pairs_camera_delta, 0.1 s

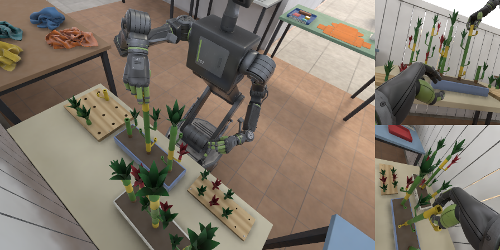R -147 -94 621, -13 64 76, 9 77 -64, 18, tips 15 29 125, 24 63 126, 6 60 125, -10 43 56, -22 42 51. L 121 96 959, -97 10 20, 17 -27 95, 28, tips 14 -25 125, 24 -68 125, 6 -69 125, -10 -41 66, -21 -40 59. Base. Camera 872, 13 -60 -79

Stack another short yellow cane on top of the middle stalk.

R: position x=+0 y=+0 z=+0 rotation rx=+0.0 ry=+0.3 rz=+0.4 grip=+4 thumb thumb_x=-1 thumb_y=-3 thumb_z=+0 index index_x=+0 index_y=+3 index_z=+0 middle middle_x=+0 middle_y=+4 middle_z=+0 ring ring_x=+0 ring_y=+0 ring_z=+0 little little_x=+1 little_y=-1 little_z=+1 | L: grip=+1 thumb thumb_x=+0 thumb_y=+0 thumb_z=+0 index index_x=+0 index_y=+0 index_z=+0 middle middle_x=+0 middle_y=-1 middle_z=+0 ring ring_x=+0 ring_y=+0 ring_z=+0 little little_x=+0 little_y=+0 little_z=+0 | base forward=+0 left=+0 turn_left=+0.0
